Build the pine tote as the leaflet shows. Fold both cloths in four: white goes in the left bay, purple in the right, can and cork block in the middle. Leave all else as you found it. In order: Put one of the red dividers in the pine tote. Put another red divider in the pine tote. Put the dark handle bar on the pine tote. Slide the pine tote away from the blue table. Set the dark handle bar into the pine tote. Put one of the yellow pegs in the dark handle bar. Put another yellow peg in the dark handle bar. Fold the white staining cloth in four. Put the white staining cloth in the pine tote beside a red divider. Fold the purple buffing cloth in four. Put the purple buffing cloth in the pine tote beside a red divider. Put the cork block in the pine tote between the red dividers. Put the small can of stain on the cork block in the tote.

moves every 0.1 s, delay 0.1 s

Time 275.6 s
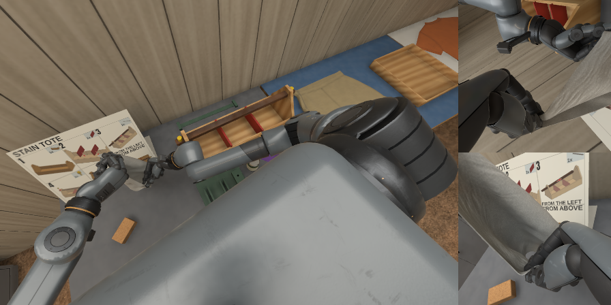C565 R425662299447550431435528570000t516539624i524548624m506545623r486543556e552603316 L414619302446521582416488448000t515458623i524450625m506451623r486457556e403585168 E464564

R505495513508501494500 L490505504497487485500
R505496512508501494500 L491506503496487485500
R505494511507501494500 L492505502496488486500
R505494511507501494500 L492504502497487486500
R505494511508500494500 L492504503498487486500
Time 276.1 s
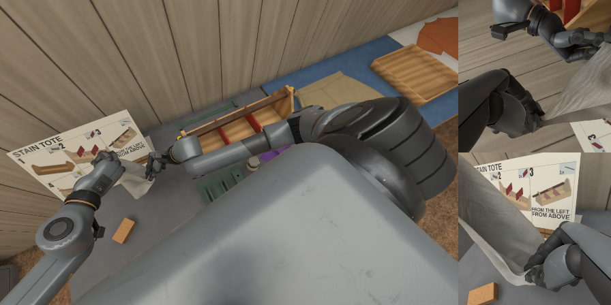C565 R428660306453564440439526575000t516539624i524548624m506545623r486543556e553600319 L409623304437541566429504430000t515457623i524450625m506451623r486457556e396580174 E464564

R505495511508500494500 L491504504498487486500
R504495512508501494500 L491504504497487486500
R503495512507501494500e496491511 L492504504497488485500
R504494512507501493500 L492505503497488486500
R504493512508501493500 L491505504498487486500
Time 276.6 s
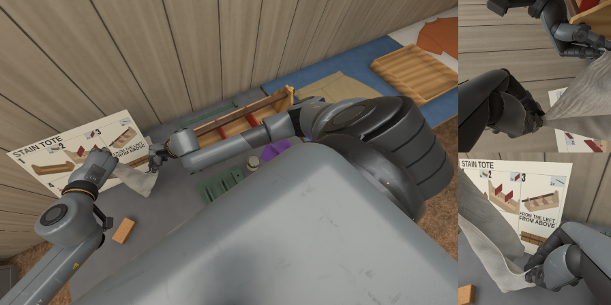C565 R430658312460577451443521579000t516539624i524548624m506546623r486543556e552596324 L405626305437561549450517415000t515457623i524450625m506451623r486457556e395582179 E464564

R503493511508501494500 L492505504498487486500
R502493511508500494500 L492506504497487486500
R502492511508500493500 L492506504497487486500
R502493510507501493500 L492507504497487486500
R501493511507501494500 L493507504497487486500
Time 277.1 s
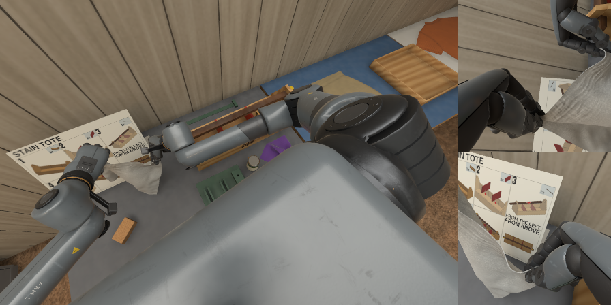C565 R432654319470588463446516583000t516539624i524548624m506546623r486543556e549592328 L400630307446579531478522405000t516457623i524449625m506451624r486457556e395586184 E464564

R501492510507501494500 L493507504498487486500e500505511
R501492510508501494500 L493508504498487486500
R500492509508501493500 L493508505497488486500
R500492509507501493500 L493509505497488486500
R500491510507500494500 L493509504497487486500
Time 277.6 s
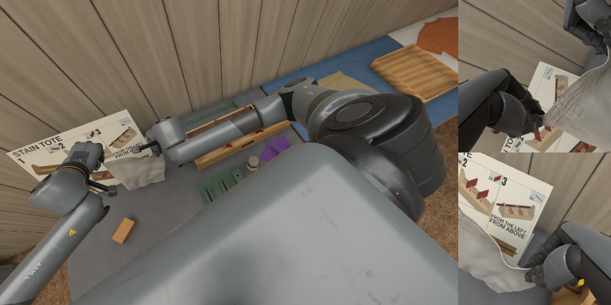C565 R433650325480595477450510586000t516539624i524548624m506546623r486543556e544589331 L397635309464592516506519402000t516457623i524449625m506451624r486457556e395589190 E464564

R500491510508500494500e489491506 L493509504498487486500
R499491510508501494500e487491506 L494509504498487486500
R499491510507501494500 L494510504497487486500
R500492510507501493500 L493510504497487486500
R500491510508501493500 L493509505498487486500
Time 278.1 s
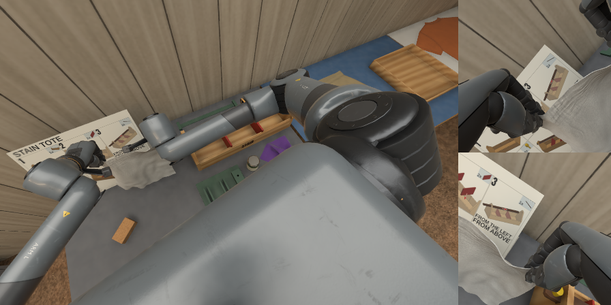C565 R434646331491599490451504587000t516539624i524548624m506546623r486543556e538586333 L395641310487599505534509406000t516457623i524449625m506451624r486457556e397593196 E464564

R500492509507501494500 L493509504498488487500
R499495505504500497500 L496506502498493492500
hold
R500499500500500500500
hold
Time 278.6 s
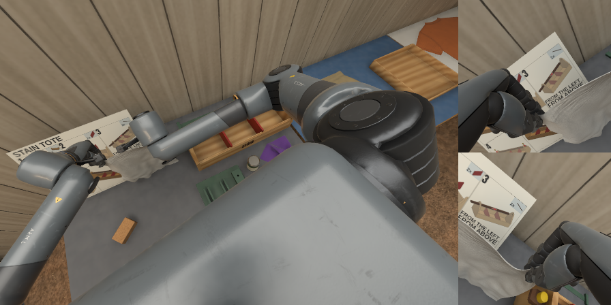C565 R434644334497600499452500588000t516539624i524548624m506545623r486543556e536584334 L393644312503600501547500412000t516457623i524449625m506451624r486457556e398595198 E464564

hold
R503518494500500499500 L502517493
R508535487 L505534487
R511541484501500499500e502516489 L508542483500499500500
R510539482e501514490 L509540482
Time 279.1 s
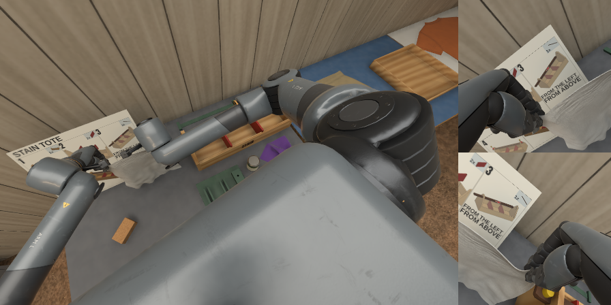C565 R436653330499600498453501588000t516540624i524549624m506545623r486543556e536589330 L395653308502600501547500412000t516457623i524449625m506451624r486457556e402598194 E464564

R512537479 L512537479500500501500
R514535476 L513534476
R515531473 L514532473e514504480
R517530471 L516530471e514503479
R517529470 L516528470
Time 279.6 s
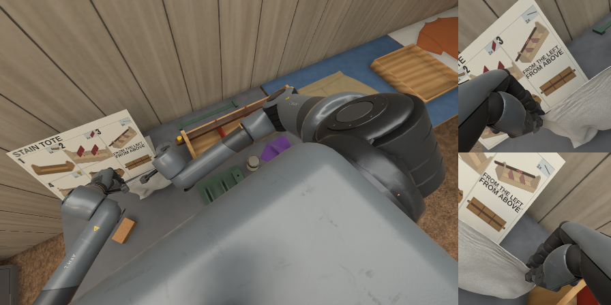C565 R443672318499600499453500588000t516540624i524548624m506545623r486543556e538598323 L401672295501600501547500412000t516457623i524449625m506451624r486457556e410602184 E464564

R517529470 L517529470
R516528470e502513486 L516528471
R517528470 L516528471
R517525470 L516526470
R517523468500499500500 L517523469
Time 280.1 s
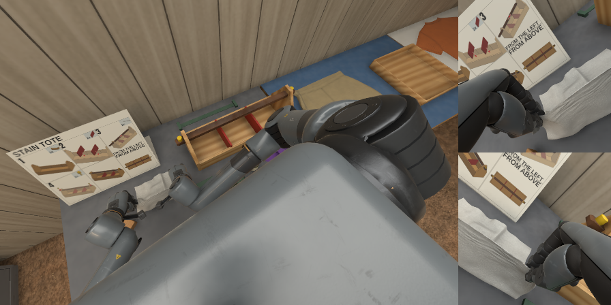C565 R452688302499600499453501588000t516540624i524548624m506545623r486543556e541605315 L410688279501600500547500412000t516457623i524449625m506451624r486457556e421604173 E464564

R517519468e503510484 L517519468
R518516467e503509485 L517517468
R518515468e504510484 L517516468
R516516470500500500500e503510483 L516516471
R509520484e498507486 L509520484
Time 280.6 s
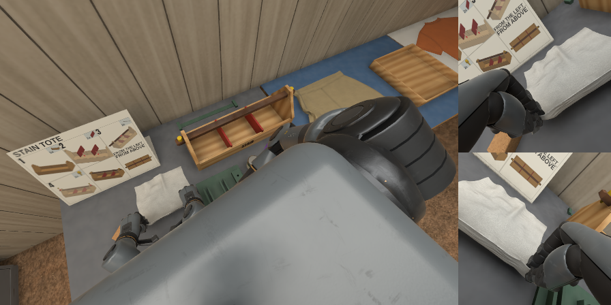C565 R461698285499600499452500588000t516540624i524548624m506545623r486543556e542611306 L419698262501600500547500412000t516457623i524449625m506451624r486457556e433603163 E464564

R502522497e495505490 L501522497
R499515503e496503496 L498515503
hold
hold
hold
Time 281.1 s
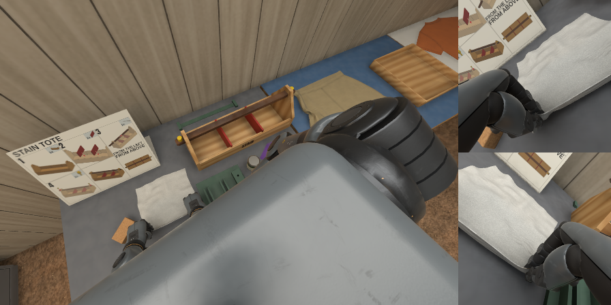C565 R462705282499600499452500588000t516540624i524548624m506545623r486543556e541612303 L421705259501600500547500412000t516457623i524449625m506451624r486457556e437605164 E464564

hold
hold
hold
R500500500t506536481i499482491m500487491r500500501 L500500500t506467482i498521490m500513491
R501499499t503518491i500499499m500502497r500499504 L501499498t503486493i500504498m500499497r500501504
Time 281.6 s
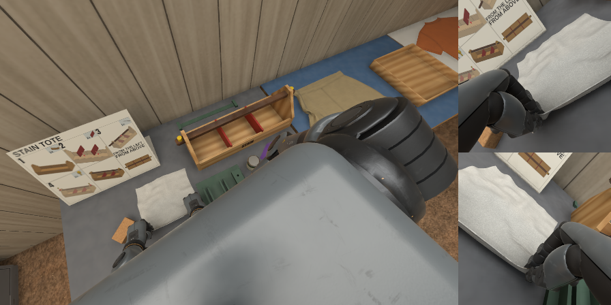C565 R462705282499600499452500588000t516540624i524548624m506545623r486543556e541612303 L421705260501600500547500412000t516457623i524449625m506451624r486457556e436605165 E464564

R502498497t501490499i502518501m500519501r500497507 L502498497t501513500i501485500m500483501r500503507
R502498497t501476500i503527500m500528502r500499506 L502498497t501524501i502475499m500471502r500501506
R501498498t500472501i502525499m500526502r500500506 L501498497t500532501i502476498m500474501r500500506
R501498498t500482500m500517500r500500504 L501498498t500520501i501485499m500486500r500500504
R501495498t500494500i500505500m500507500 L501494497t500508500i500495500m500496500
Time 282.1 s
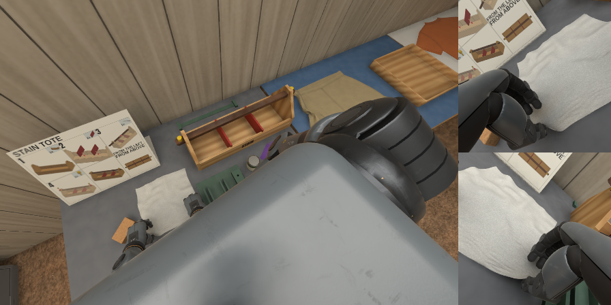C565 R463704281499600499452500588041t517518624i526576625m506574624r487541565e541612303 L421704258501600500547500412042t517482623i526424624m506423625r487459565e437604163 E464564

R502491497 L502489497
R501486498 L499484501t500499500m500501500r500500501
R499482502 L495481508i500501500
R491483519500501500500e499492513 L486485524500501500500e474499513
R483489537500502500500e494490517 L477492539e468506528
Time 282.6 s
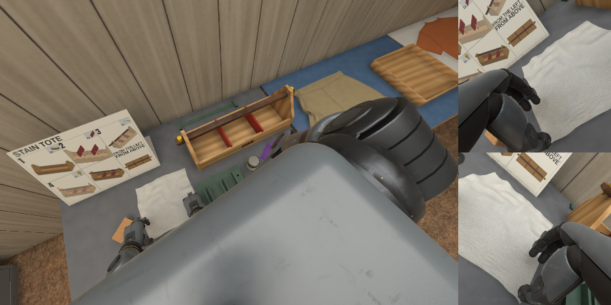C565 R463697282499600499452500588047t517515624i526578625m506578624r487540566e543610307 L420696260501600501547500412046t517485624i526422625m506422625r487460567e430602164 E464564

R478498546500502499500e490491515 L471501546499502500500
R480505545500502499500e488493511 L473506543499503500500
R488504527 L484504526
R497501508501501500500 L496500508
hold
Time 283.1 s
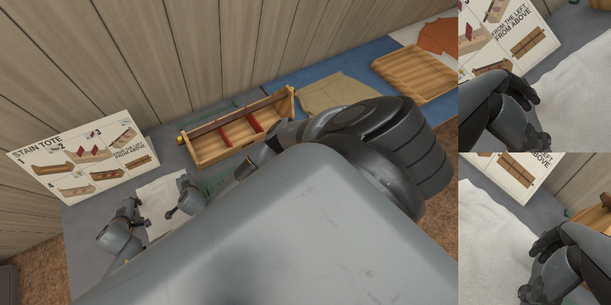C565 R455697300500600499455501589047t517515624i526578625m506578624r487540566e540607311 L409697278501600499544499410046t517485624i526422624m506422625r487460567e421606177 E464564

L501499498
hold
hold
R499501502 L499501501
R499501502 L499501501
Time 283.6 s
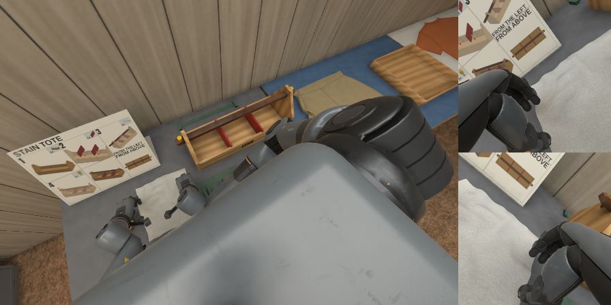C565 R455697300500600500456500590047t517515624i526578625m506578624r487540566e539607311 L409697279501600500544500410046t517485624i526422624m506422625r487460567e420606178 E464564

hold
hold
R500511498501500499500 L502512499500499502500
R499521498 L503523499500498503500
R499520498501500499500 L503523498
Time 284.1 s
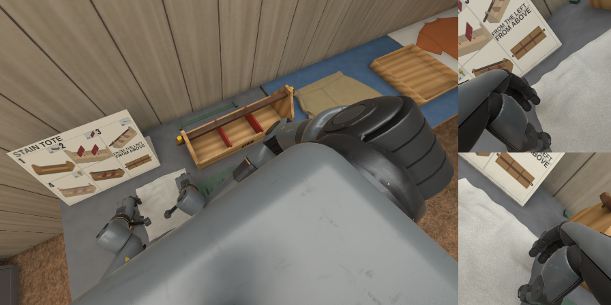C565 R454700300501600501456500590047t517515624i526578625m506578624r487540566e537609309 L409701279499600500545500411046t517485624i526422624m506422625r487460567e424609180 E464564

R500514499 L502517499
R500511499 L500513500500500501500
R500509500 L500511500
R501506500 L500507500
hold
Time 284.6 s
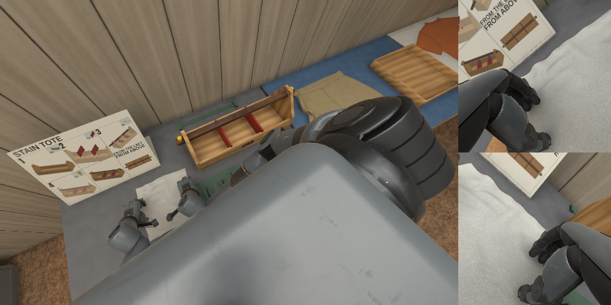C565 R453707300501600502456499590047t517515623i526578625m506578624r487540566e535610306 L409708279498600500545501411047t516485623i526422624m506422625r487460567e428612183 E464564

hold
hold
R500505501
Lt502499500
R501505501
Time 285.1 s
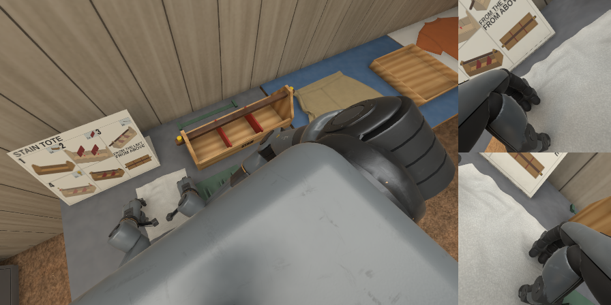C565 R453707300501600501456500590046t516516623i526578625m506578624r487540566e534611306 L409708279498600499545500411046t516485623i526422624m506422624r487460567e427612183 E464564

Lt502499501
hold
Lt503498501
Rt501502501i500497500m500498500 Lt502497500i500502500m500503500
R502505500t500505500i500495500m500495500 L500505498t501495500i500505500m500505500
R502505499 L501505497t501495500m500505500
R503506499t501505500i500495500m500495500 L501505496t501495500i500504500m500505500
R503505498i500495500m500495500 L501505496t501495500i500504500m500505500
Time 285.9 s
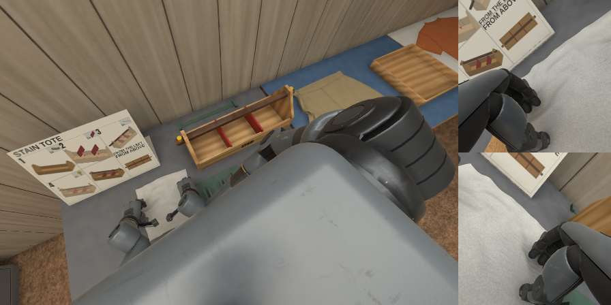C565 R453706300501600501456500590039t516518623i526574625m506574624r487540566e535611306 L409708279498600499545500411039t516482624i526426624m506427624r487460567e427611182 E464564

R503505498t501504500i500495500m500495500 L500505496t501496500i500504500m500505500
R503506499t501503500i499495500m500495500e497500500 L500505497t501496500i500504500m500505500
R503505498t500503500i499494500m500495500e497500500 L501505497i500504500m500505500
R503505498t500503500m500495500e499501498 L501505496t501497500i500504500m500505500
R503506498t500503500i499494499m500495500e500502497 L501505496t501497500i500504500m500505500
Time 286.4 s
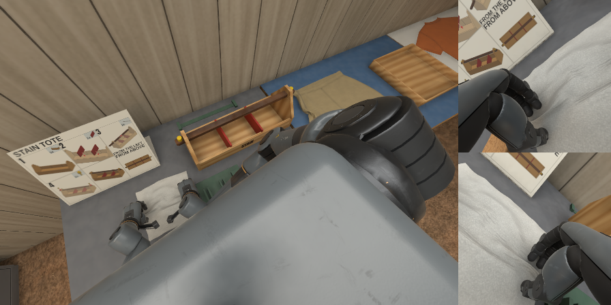C565 R454706298501600502456499590027t516524623i525568625m506566624r487540566e535611306 L410708277498600499545501411026t516476623i525432624m506435625r487460567e428611181 E464564

R503506497t500503500i499494499m500495500 L501505496t501497501i500504500m500505500
R503505497t501503501m500495500 L501505496i500504500m500505500
R503505498t501502501i500496500m500495500 L501505496t501497501i500505500m500505500
R503505498t501502501i500497501m500495500 L501505496t501497500i500505500m500505500
R503504498t501502501i500497501m500495500 L501504496t501496500i500505500m500505500
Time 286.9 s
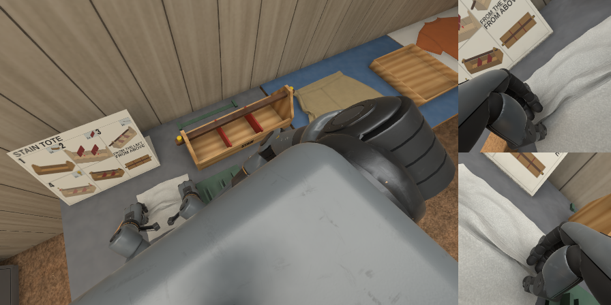C565 R455707297501600502456499590013t516530623i525561624m506558625r487540566e535611306 L411708276497600500545501411013t516470623i525439625m506442625r487460567e429611180 E464564

R503504498t500503501i500495500m500495500 L501504496i500505500m500505500
R503504498t500505500i500499499m500495500 L501503496t501497501i500505500m500505500
R503504497t500506500m500495500 L501503496t500496501i500505500m500506500
R503503498t500506500m500494500 L501503496t500496501i499505500m500506500
R502502498t500506500m500496499 L501501497t500495500i499506500
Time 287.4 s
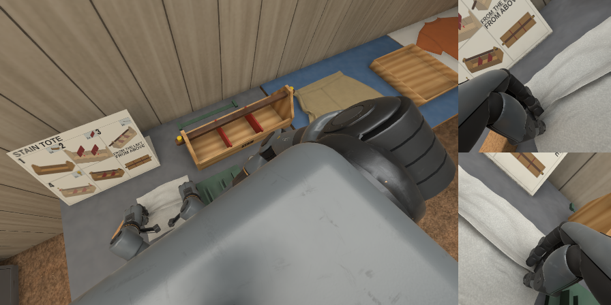C565 R456706295501600502456499590006t517535624i525561625m506553626r487540566e536611305 L412708274497600500545501411000t516464624i524446625m506450625r487460567e430611178 E464564

R502500499t500503499 L501500498t500494500i499506499m500502499
R501497499t502518494i499491498m500490495r500500499 L501497499t500492499
R500492500t504530487i499485495m500484491r500500497 L501492499t501489497i500506498m500506497r500500499
R499484500t505538479i498481492m500480487 L501484500t503475490i499514495m500513493r500500497
R498479499r500500497 L502479500t506462481i498521490m500519488e488491492
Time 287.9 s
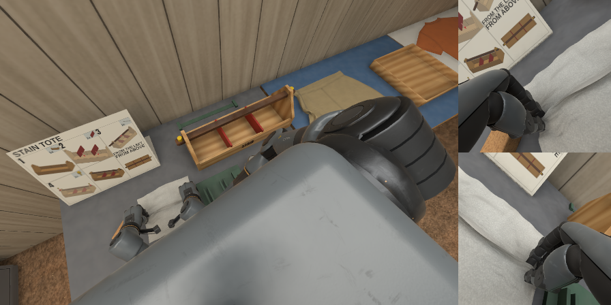C565 R457704295502600502456499590000t517539624i524558624m506550625r487541564e538610306 L412705273497600500545501411000t516463625i524449625m506450626r487460566e429609175 E464564

R499486500r500500497 L502485500t507459478i498523489m500520487r500500497
R499495500 Li498522489r500500497
Rr500500497 L500500500t507460478r500500497
Rm500479487 Lr500500497
Rr500501497 Lr500500497
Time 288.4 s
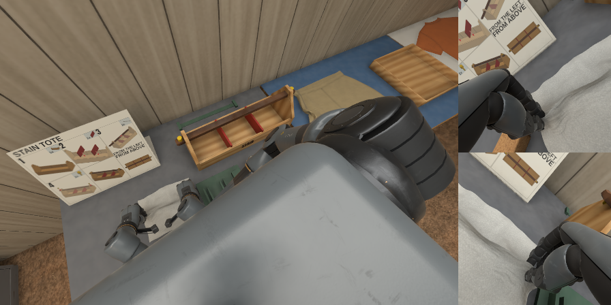C565 R456699294502600502456499590000t517539623i524558624m506551625r487541560e539610308 L413700273497600500546501411000t516462624i524449625m506451625r487459561e427607174 E464564

hold
R501500499r500501498 L501500500r500499498
Rr500501499 L502499499r500499498
R501501499r500501499
Lr500499499
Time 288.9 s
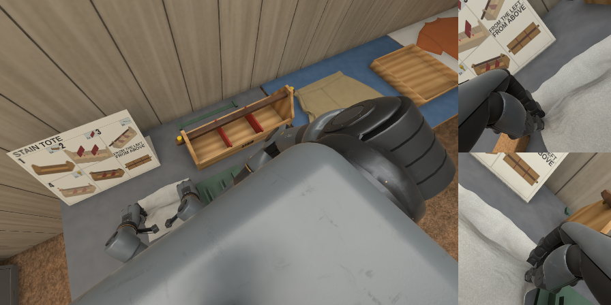C565 R456699294502600502456499590000t517539624i524558624m506551625r487542557e539610307 L413700273497600500546501411000t516462624i524449625m506451625r487459558e427607174 E464564

hold
Lr500499499
R501493498497500498500 L501493498497500498500
R503477495491499496500e507492514 L503477493492499495500
R504465492487499495500e511488520 L505464489488499493500
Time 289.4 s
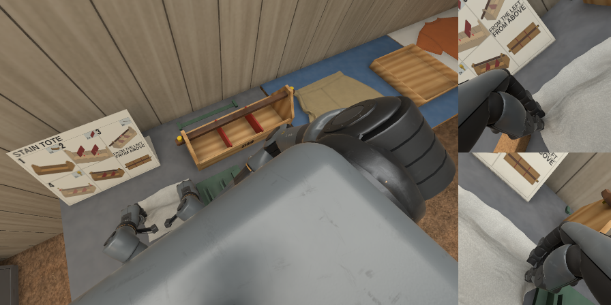C565 R457694293504600496455506589000t517539624i524558624m506551625r486543557e540608310 L414695272501600495546495411000t516461624i524449625m506451625r486457556e422605173 E464564

R505462491485499494500e511488519 L508460487486500491500
R506463491485499493500e510488516 L509461486486500490500
R506462491485499493500e508488515 L508461486485499491500
R503475495487499494500 L504474491487499492500
R498502504492499496500 L499500502492500495500
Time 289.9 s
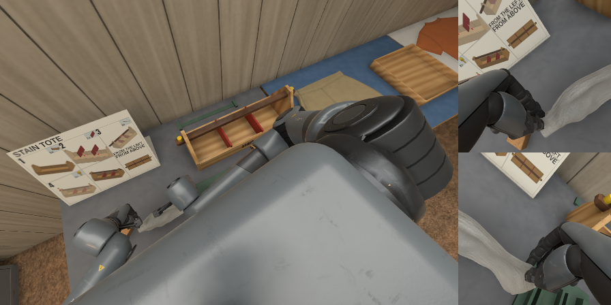C565 R460675287515594470455533583000t517539623i524558624m506551625r486543557e545602319 L417676265516594471545467417000t516461624i524449625m506451625r486457556e408594172 E464564

R493522513499499499500 L494520513499500499500
R489527520504500503500 L489526520504500502500
R487525524508500505500 L486525524508500504500
R487524525510500505500 L486523526510500505500
R486522526510500505500 L487523526510500506500
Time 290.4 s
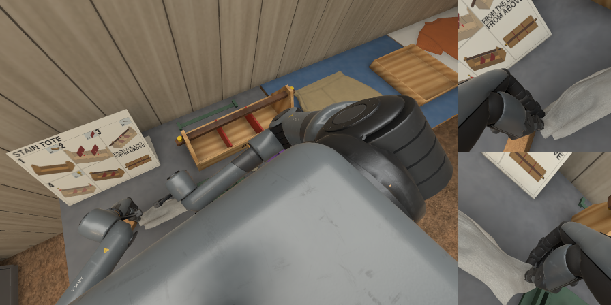C565 R454688298512597478454525585000t517539623i524558624m506551625r486543557e541604316 L412688275513597478545475415000t516461624i524449625m506451625r486457556e411601180 E464564

R486522526509500506500e488502496 L486522527510500506500
R486522527509500505500e487502496 L485522527509500505500
R485521528508500505500e486504494 L484521528509500505500
R485520527507500505500e486504493 L484520528508500504500
R487517526507500504500e485503492 L486517525507499503500
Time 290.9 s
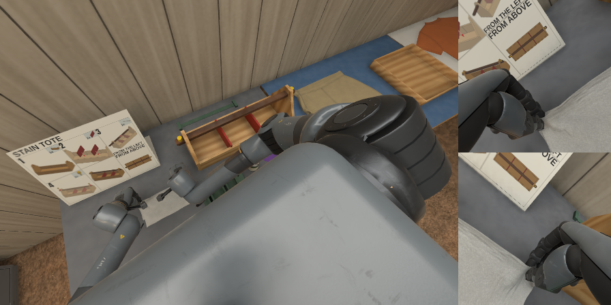C565 R446700313503600493452508588000t517541623i524555623m506550625r486543557e534606313 L404700290505600493547492412000t516461624i524449625m506451625r486457556e417609192 E464564

R488514523506500503500e485502492 L487514523506499503500
R489512521504500503500e486501493 L488513521505500503500
R492509516502500502500e489501495 L491509517
R496504509 L495504508
hold
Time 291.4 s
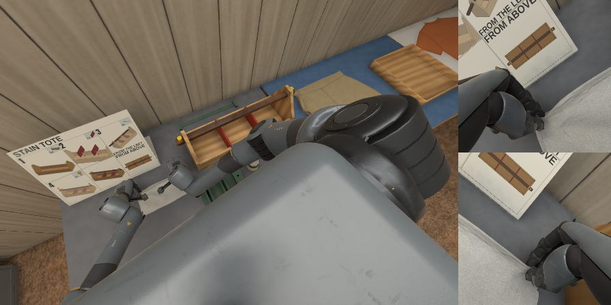C565 R440706323499600499452501588000t517541623i524555623m506550625r486543557e527606310 L399706300502600500547499412000t516461624i524449625m506451625r486457556e421612202 E464564

R501500500501500500500 L500500499501500501500
hold
R500501500
hold
hold
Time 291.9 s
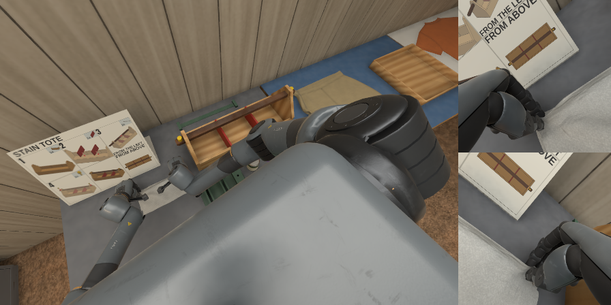C565 R440706323499600500452500588000t517541623i524555623m506550625r486543557e527607310 L399706300501600501547500412000t516461624i524449625m506451625r486457556e421613202 E464564

hold
R500491502494500497500 L499489502494500497500
R499481503488501493500 L498480503488500494500
R497478506486500492500 L497478505486500492500
R497483507488500493500 L497483506487500493500
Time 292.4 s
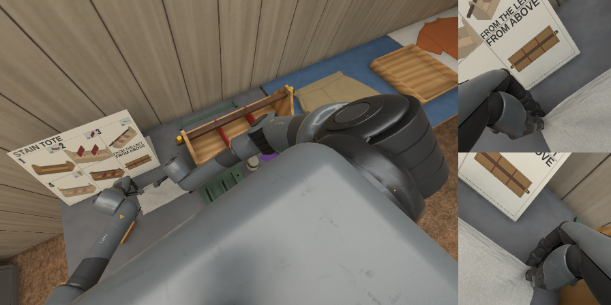C565 R440699324507599486453515587000t517541623i524555623m506550625r486543557e528603316 L398700301508599488547485413000t516461624i524449625m506451625r486457556e412608205 E464564

R495494509493500496500 L495494509
R494506511499500499500e488497500 L494506511
R495512510504500502500 L495512511503500501500
R495513509507500504500 L495513510506500503500
R496514508508500505500 L495513508509500505500
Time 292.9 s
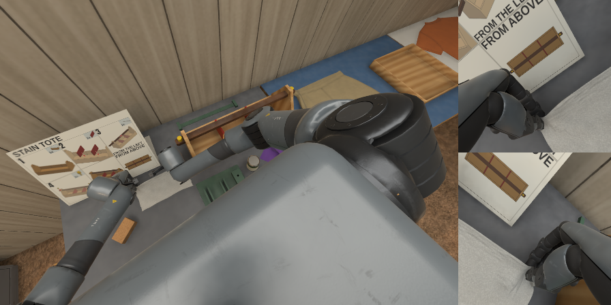C565 R438701329508599485453517587000t517541623i524555623m506550625r486543557e524602315 L395702306509599485547483413000t516461624i524449625m506451625r486457556e412608213 E464564

R496512507509500505500 L496511507509500505500
R498507503506500503500 L498507504506500503500
hold
hold
R500501501
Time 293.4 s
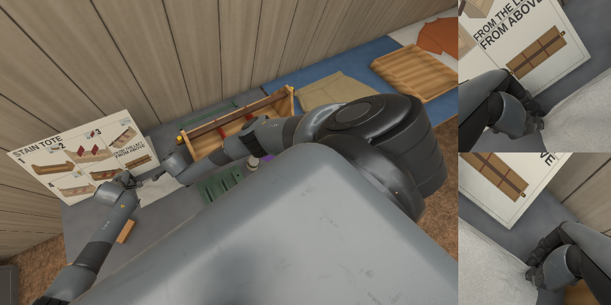C565 R436705331503600493453507588000t517541623i524555623m506550625r486543557e522604312 L394705309504600494547493412000t516461624i524449625m506451625r486457556e416610213 E464564

L500500500
hold
hold
R500500499t504525488i499492497m500488492r500500501 Lt505470485i499514493m500511491r500500502
R500499499t501499499i501510501m500510499r500499505 L500498499t502496496i501494499m500491498r500501505
R501498500t500474502i502520502m500530501r500498507 Lt501519500i502480501m500478501r500502509
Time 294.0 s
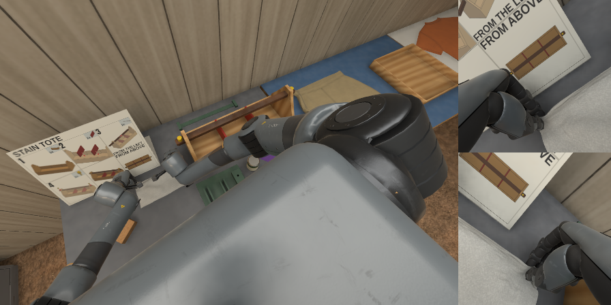C565 R436705331503600493453508588000t518542622i524558624m506553625r487542558e522604312 L394705308504600494547493412000t516460623i524447625m506448624r487458558e416610213 E464564

R501497500t499467501i502525501m500526500r500499505 L500498499t501526500i502478500m500475500r500502507
Rt499473500i502519500m500522499r500499505 L501497499t500524501i502481499m500479500r500501505
R500497499t500489499i501509500m500509499r500499504 L501496499t500511500i501489499m500490499
R501492498 L502491498t500503500i500495500e494497493
R502487496r500500501 L503484495e491495487
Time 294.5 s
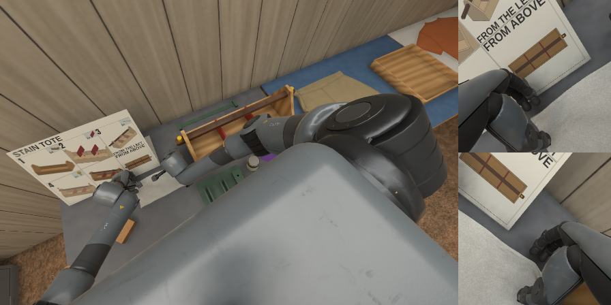C565 R437702331503600493453507588056t517511623i527583625m506583625r487540566e524604313 L395702308504600494547493412047t517485623i526422625m506422624r487460566e415609211 E464564

R503483494501496501500 L503475490t500499500e489493479
R504482492501491501500 L502468486e487490473
R504485493501487501500 L500462481e485487468
R503489494501484501500 L498457476500500501500e484483464
R503493494501483501500 L497456473501499501500e486480461
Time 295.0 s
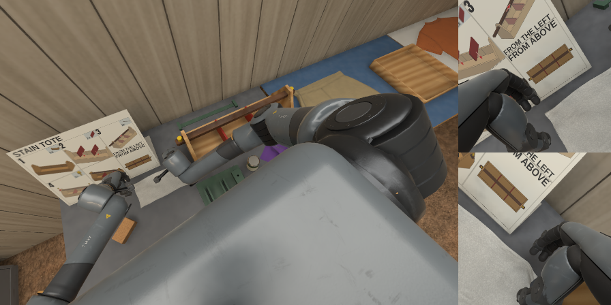C565 R438694327502600496438505578056t517511624i527583625m506583625r487540567e531600320 L394684299503600495547494412046t517484623i526422625m506422624r487460566e408603195 E464564

R502494494501483501500 L497456472502498501500e489479461
R502494495501483501500 L497457470503497502500e493478461
R502494495501482501500 L497458470504497502500
R503495495501482501500 L498472480502498501500
R503494496501483502500 L499489492
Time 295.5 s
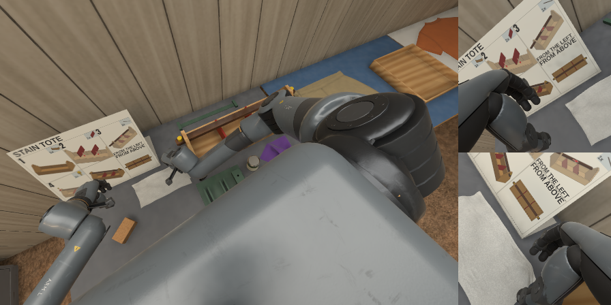C565 R440691325501600500416501554056t517511624i527583625m506583625r487540567e536595326 L393663285500600500551500414046t517484623i526422625m506422624r487460566e404592176 E464564

R502496497500489501500 L499499500500499500500
hold
hold
R500500500500500500500 L500500499
hold
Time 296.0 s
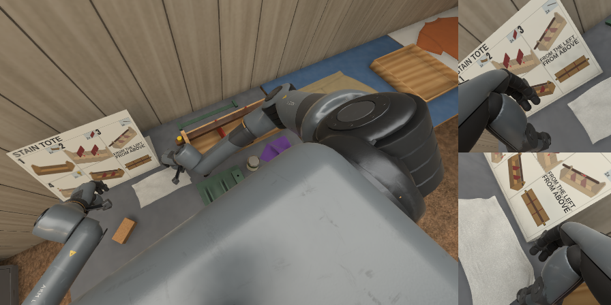C565 R440690324500600500411500545056t517511624i527583625m506583625r487540567e537594327 L393663285500600500552500415046t517484623i526422625m506422624r487460566e404592176 E464564

hold
L500500500
R499500501
R499499500
L500500499
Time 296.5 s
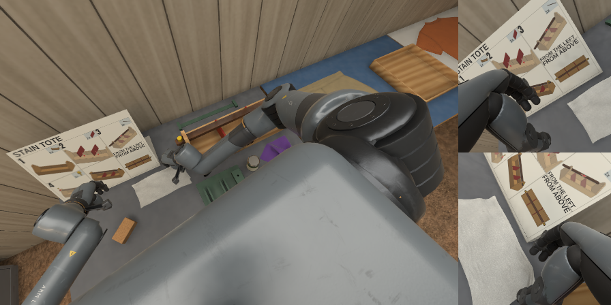C565 R440690324500600500411500545056t517511624i527583625m506583625r487540567e537594327 L392663285500600500552500415046t517484623i526422625m506422624r487460566e404592175 E464564

hold
hold
B500500503
B500500516
B500500535
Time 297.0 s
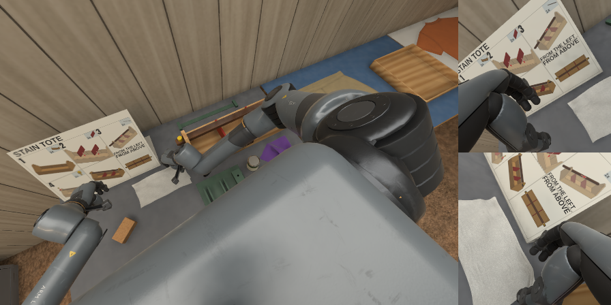C565 R440690324500600500411500545056t517511624i527583625m506583625r487540567e537593327 L392663284500600500552500415046t517484623i526422625m506422624r487460566e404592175 E464564

R499500499 L499500499 B500500550
R498500498 L498500497 B500500553
B500500544
B500500527
L502499502
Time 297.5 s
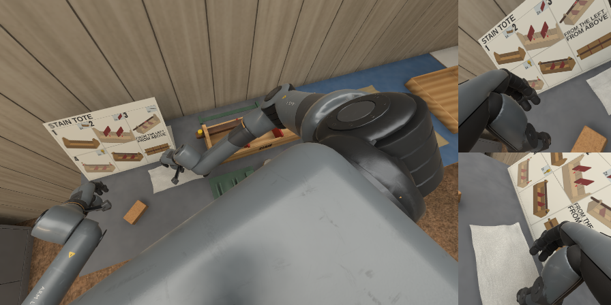C565 R440690324500600500411500545056t517511624i527583625m506583625r487540567e538594328 L393663284501600500552500415046t517484623i526422625m506422624r487460566e405592176 E464564

R503500502 L503499504
hold
hold
hold
hold
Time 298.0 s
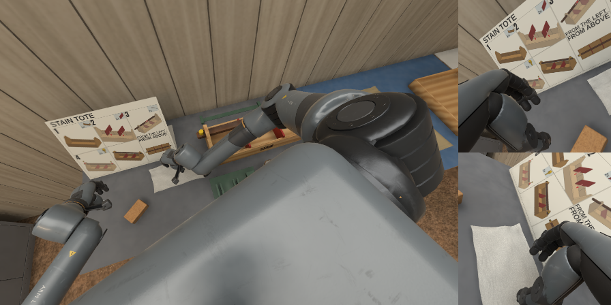C565 R440690324500600500411500545056t517511624i527583625m506583625r487540567e537594327 L392663285500600500552500415046t517484623i526422625m506422624r487460566e404592175 E464564

hold
hold
hold
R500502501500493500500
R499505501500486500500
